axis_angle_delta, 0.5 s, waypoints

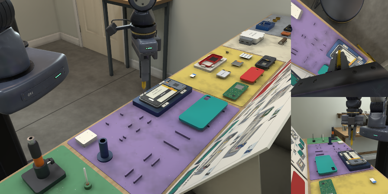R 460 132 102, 0 0 -100, -60 80 0, 11. Base. Camera 713 -456 449, -33 77 -55, 92 38 -1

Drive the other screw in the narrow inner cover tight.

position: -0.2 0.2 0.0; rotation: 0.00 0.00 1.00 66.8; gripper: 0.0
base: 0.0 0.0 0.0
